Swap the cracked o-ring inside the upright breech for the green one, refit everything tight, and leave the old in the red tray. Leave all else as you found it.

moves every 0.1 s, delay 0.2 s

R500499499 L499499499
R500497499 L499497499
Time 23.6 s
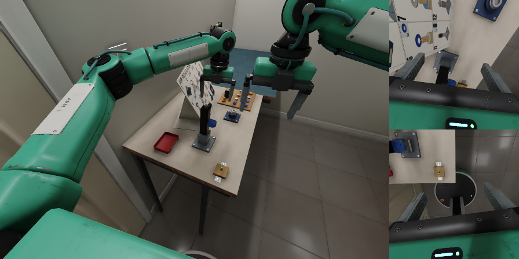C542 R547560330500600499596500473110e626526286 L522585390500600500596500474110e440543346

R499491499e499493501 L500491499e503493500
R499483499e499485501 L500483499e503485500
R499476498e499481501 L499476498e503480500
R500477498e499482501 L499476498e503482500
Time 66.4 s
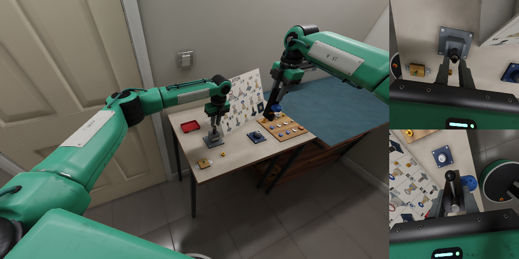C542 R584583386500600500524500403032e614538298 L526625392500600500592500539018e443570347

L500502499
L500504499
L500504499
L499504499e504500500
hold
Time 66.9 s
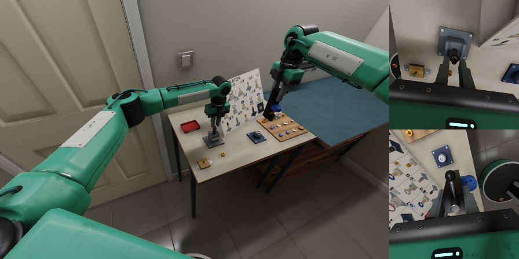C542 R584583386500600500524500403032e614538298 L526627392500600500592500539018e444570347

hold
hold
L500499498500500500497
L500499499500500500496
L499499499
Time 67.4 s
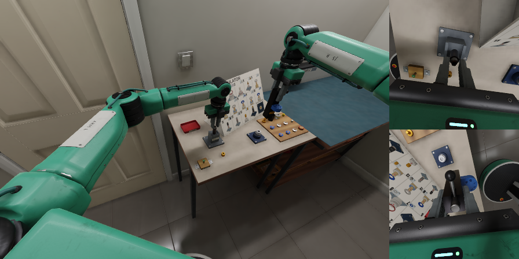C542 R584583386500600500524500403032e614538298 L526628392500600500592500539018e443570347

L499499499500500500497
hold
L499499498501500500497
hold
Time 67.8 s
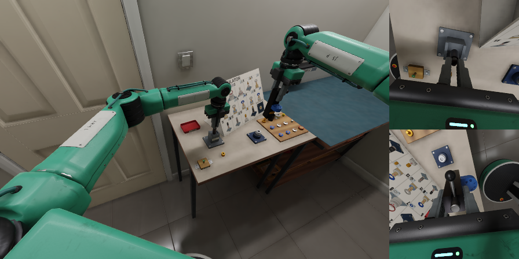C542 R584583386500600500524500403032e614538298 L526628392500600500592500539011e444570347

hold
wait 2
L500495499
L500490499
L499485498
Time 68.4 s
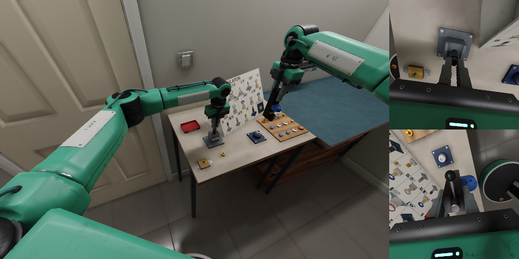C542 R584583386500600500524500403032e614538298 L526628392500600500592500539011e443570347

L499483498
L499484499
L499488499
L499494499
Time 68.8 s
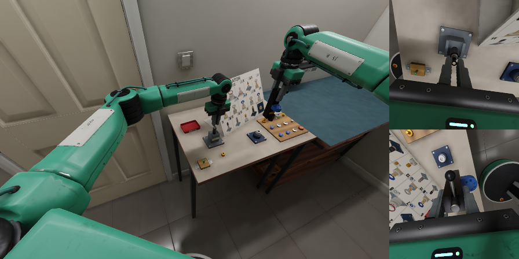C542 R584583386500600500524500403032e614538298 L526622392500600500592500539011e443567347

hold
hold
L494498496500502500500
L487496494500507500500
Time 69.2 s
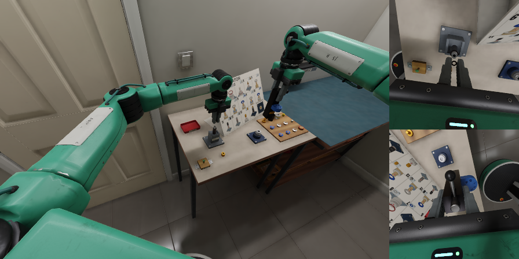C542 R584583386500600500524500403032e614538298 L526620392500600500592500539011e443566347

L476496499500517499500
L467497507501528498500e472499499
L462499515501535498500e471497498
L462501520501539498500
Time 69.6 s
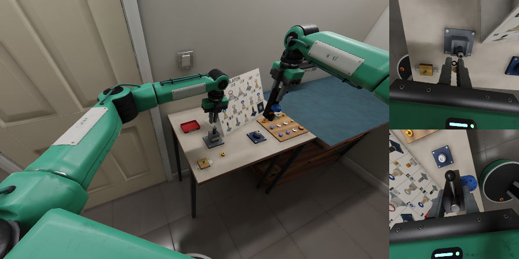C542 R584583386500600500524500403032e614538298 L518619391501600501598499521011e433566347

L466504524502540498500
L467507528503541498500
L471512530504540499500
L474517531504538499500e501506500
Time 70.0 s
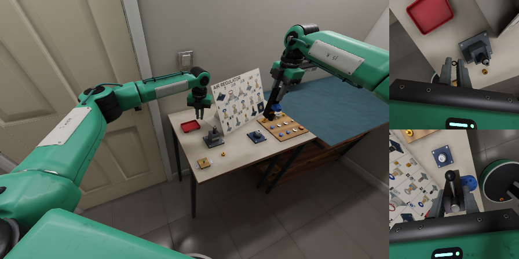C542 R584583386500600500524500403032e614538298 L503620401505600502593496462011e423566345

L483522530503532499500
L491524527503524500500
L498520517502514500500
L502513508501506500500
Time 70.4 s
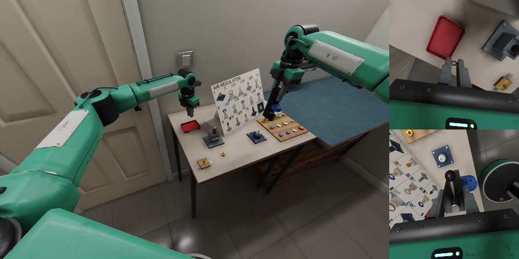C542 R584583386500600500524500403032e615538298 L493628414508600503565497424011e423569345

L503506502
L501501499501500500500
hold
hold
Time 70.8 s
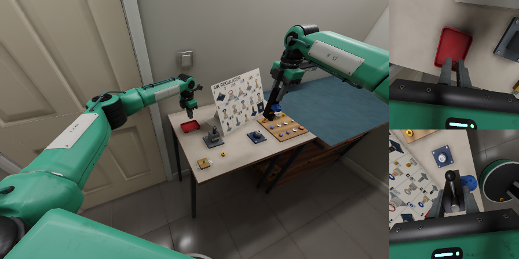C542 R584583386500600500524500403032e614538298 L493635419509600503554498416011e428572345

hold
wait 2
L501498498
hold
hold
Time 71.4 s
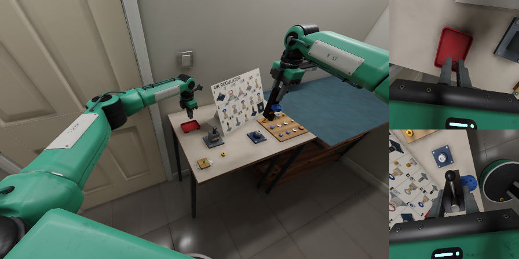C542 R584583386500600500524500403032e614538298 L493635419509600504554499416011e428572345

hold
L500506498
L501515498
L501527499
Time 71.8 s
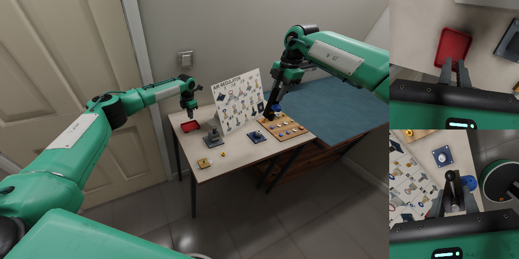C542 R584583386500600500524500403032e614538298 L493636419509600504554499416011e428573345

L501533500
L500531499
L499523498
L500514498e509506499
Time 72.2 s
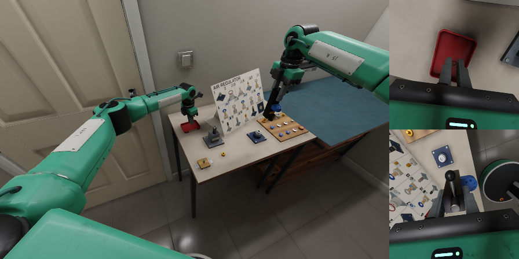C542 R584583386500600500524500403032e614538298 L494649419509600504554498416011e431580344

L500508498e509502500
L500502499
L499500498500500500505
hold
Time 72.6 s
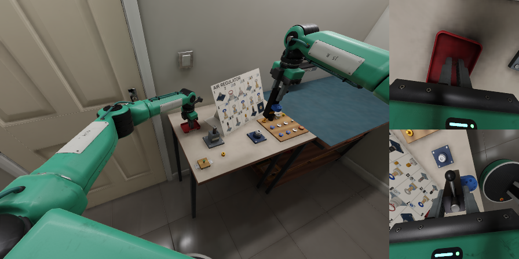C542 R584583386500600500524500403032e614538298 L494654420509600504554498416011e432581344

hold
hold
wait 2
L500492499
L500483499
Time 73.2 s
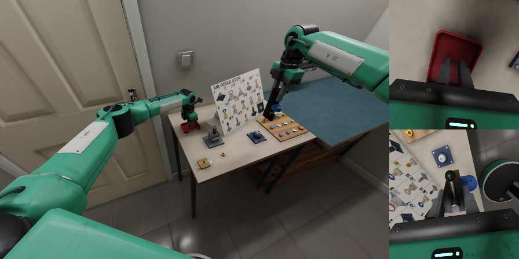C542 R584583386500600500524500403032e614538298 L494654419509600504554498416016e432581344

L500470499
L500460498
L500459496500499500500
L501464493500496500500
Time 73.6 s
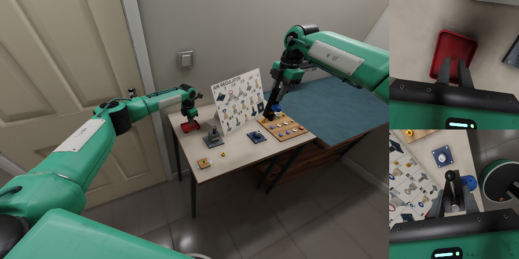C542 R584583386500600500524500403032e614538298 L494645420509600504554498416016e431578345

L504475479499489500500e490488501
L508484465498481501500
L510491455497475501500
L512493450497471501500
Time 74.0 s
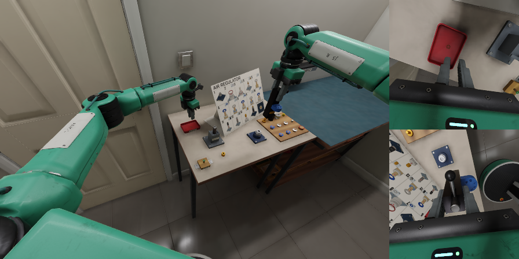C542 R584583386500600500524500403032e614538298 L496631411508600504567498426016e423570345

L512495448497470501500
L512496448497471501500e493502498
L513498448497471501500e497501499
L513499448497470501500e498502499
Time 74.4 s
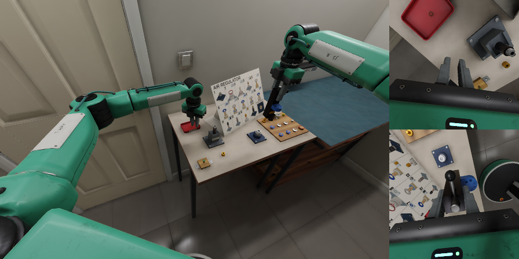C542 R584583386500600500524500403032e614538298 L501629392505600503590497457016e418571344

L513500448498470501500
L513500448498470501500
L512501451498472501500
L511502455498475501500
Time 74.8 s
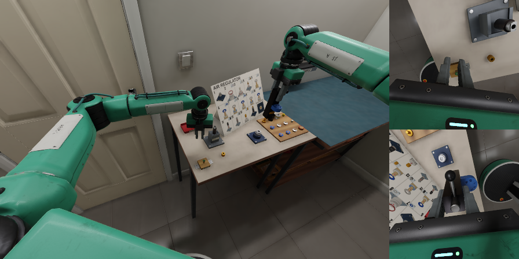C542 R584583386500600500524500403032e614538298 L506629370502600502600498501016e415571343

L508502467499482501500
L505503480499489501500e506503501
L502502490499494501500e504501501
L500500497500498500500e503499501
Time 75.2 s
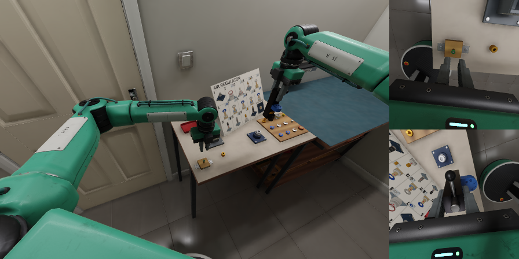C542 R584583387500600500524500403032e614538298 L511630354500600501594500533016e418575343

hold
hold
hold
hold
hold
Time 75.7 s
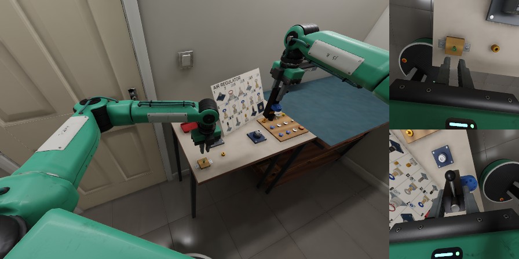C542 R584583387500600500524500403032e614538298 L511630353500600500593500536016e418574343

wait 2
L499505499
L499513499
L500524499
L500531499
L500528499
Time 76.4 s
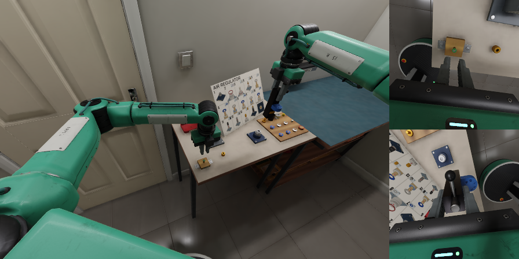C542 R584583387500600500524500403032e614538298 L511635353500600500593500536016e418577343

L500522499
L500514499
L499509499
L499505499
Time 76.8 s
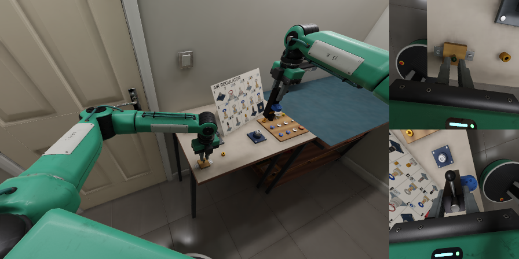C542 R584583387500600500524500403032e614538298 L511645353500600500593500536016e419582342

hold
hold
hold
L500498498
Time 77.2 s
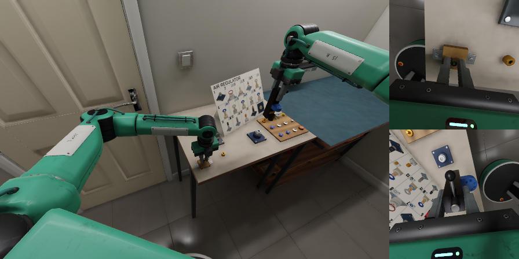C542 R584583387500600500524500403032e614538298 L511648353500600500593500536016e419583342

hold
L500498499
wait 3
L499499499500500500497
L499499499500500500496
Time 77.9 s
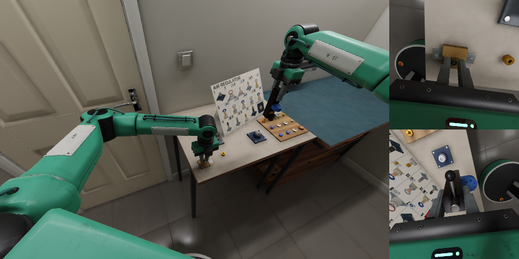C542 R584583387500600500524500403032e614538298 L511648353500600500593500536016e419583342

L500499499500500500497
hold
hold
hold
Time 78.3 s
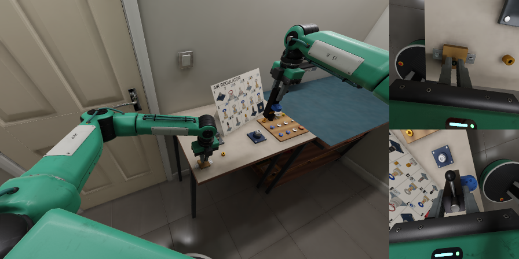C542 R584583387500600500524500403032e614538298 L511648353500600500593500536011e419583342

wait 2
L499494499
L499488499
L500478499e501488503
L501469501e502483504
L503462508e506480505
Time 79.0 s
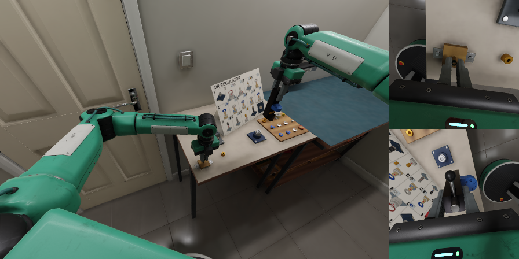C542 R584583387500600500524500403032e614538298 L511645353500600500593500536011e419580342

L506459516
L510462526500499500500
L513469533
L515477538500499500500
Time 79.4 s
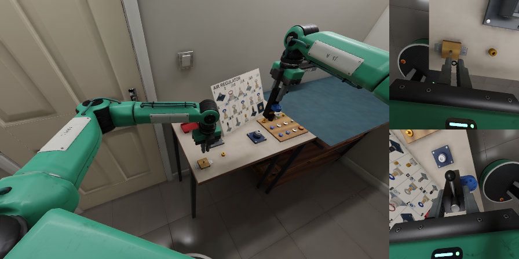C542 R584583387500600500524500403032e614538298 L512631357500600500593500536011e420574344

L517482541
L517487542
L516492541501499500500e533492503
L515498536e533494502
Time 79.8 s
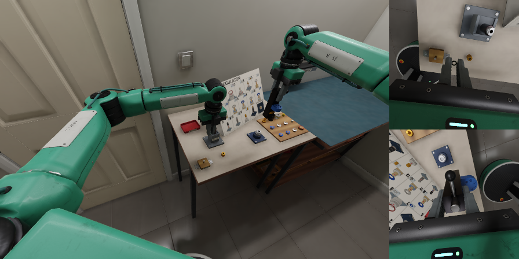C542 R584583387500600500524500403032e614538298 L519620374500600499593500537011e430569346

L512503529501499500500
L506509516
L501511504
L499507499
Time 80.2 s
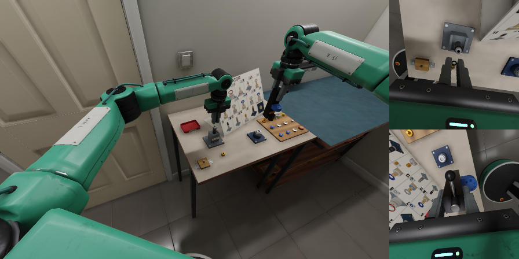C542 R584583386500600500524500403032e614538298 L525619390500600499592500538011e442566347

L499502499
hold
hold
L500504498
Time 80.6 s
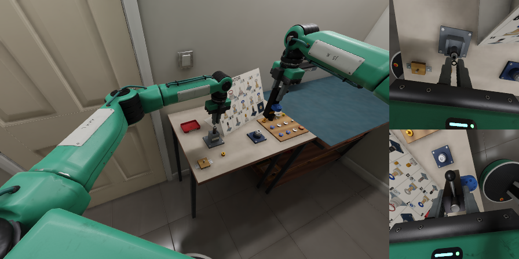C542 R584583386500600500524500403032e614538298 L526622392500600500592500539011e444568347

L499508498
L499510498
L499509498
L500507498
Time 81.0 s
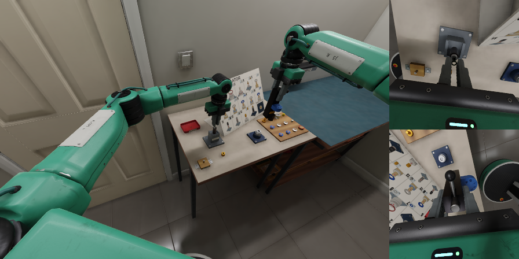C542 R584583386500600500524500403032e614538298 L526624392500600500592500539011e443569347

L500504499
hold
L499501499
hold
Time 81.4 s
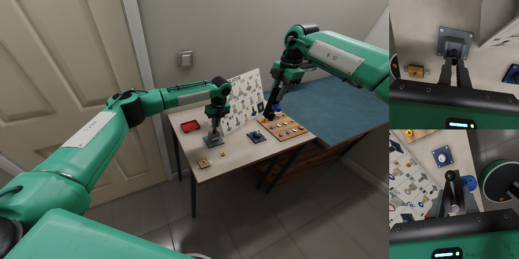C542 R584583386500600500524500403032e614538298 L526627392500600500592500539011e444571347

hold
L499500499
hold
L498500500
hold
L498500501
L498500501
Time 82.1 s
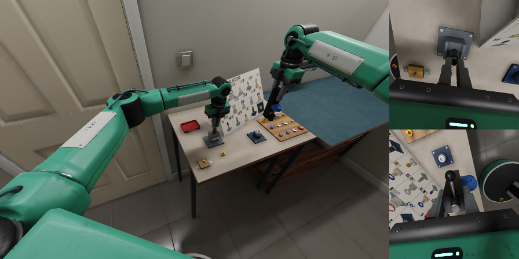C542 R584583387500600500524500403032e614538298 L526627392500600500592500538011e444571347

hold
hold
L499500499
L500501498500500500507
hold
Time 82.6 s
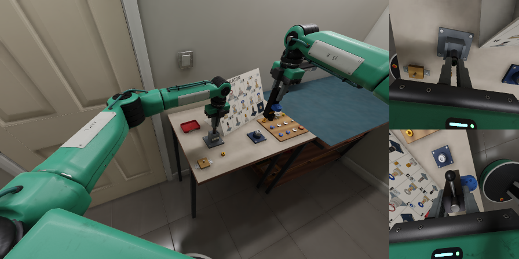C542 R584583387500600500524500403032e614538298 L526627392500600500592500539011e444571347

L500500498
hold
hold
hold
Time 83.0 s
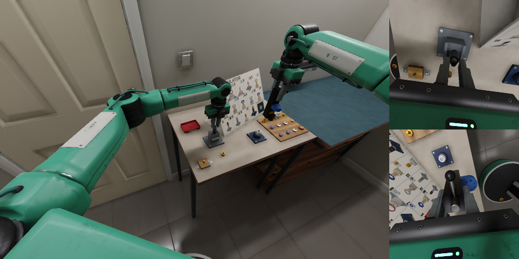C542 R584583386500600500524500403032e614538298 L526628392500600500592500539018e444571346

hold
L499493499
L499486498
L500479496500499500500
L502477492500497500504e503488501
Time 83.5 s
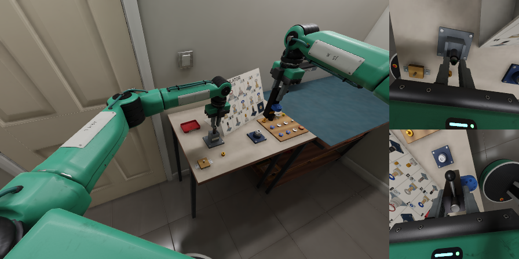C542 R584583386500600500524500403032e614538298 L526626392500600500592500539018e444571346

L507484481500492500500
L512495469500486500504
L515509462500483500500
L515519461500482500503
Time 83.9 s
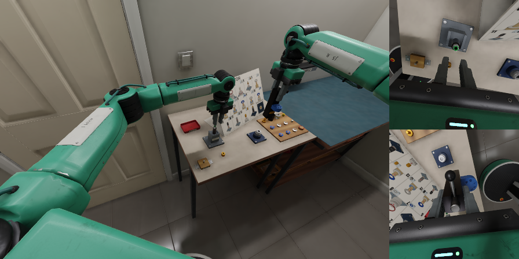C542 R584583386500600500524500403032e614538298 L528619386500600500588500547026e443566347

L513529466500485500500
L510537473500488500500e508520497
L507539481500492500500
L504537489500495500500
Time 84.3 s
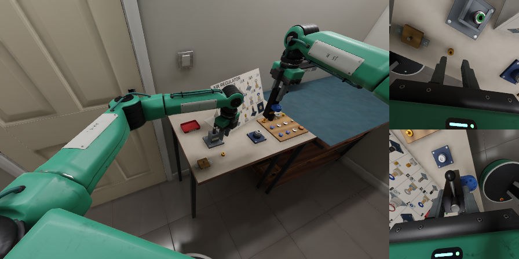C542 R584583386500600500524500403032e614538298 L535632370500600500573501568029e445575346

L501528494
L500516497
L499507499
hold
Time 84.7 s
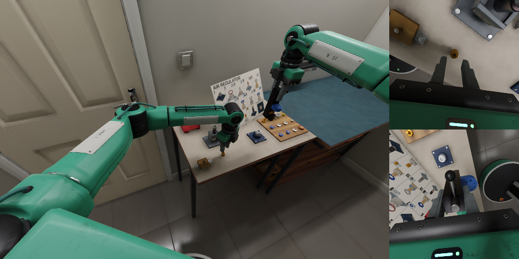C542 R584583386500600500524500403032e614538298 L537644367499600500570501572029e446581345

L499499499
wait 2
L499503499
L499508499
L499514499
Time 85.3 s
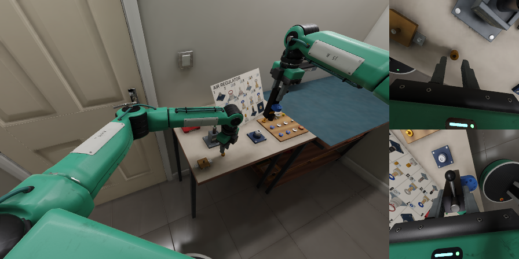C542 R584583386500600500524500403032e614538298 L537645367499600500570501572029e446582345

L499517499
L499515499e503506498
L500510498
L500504499
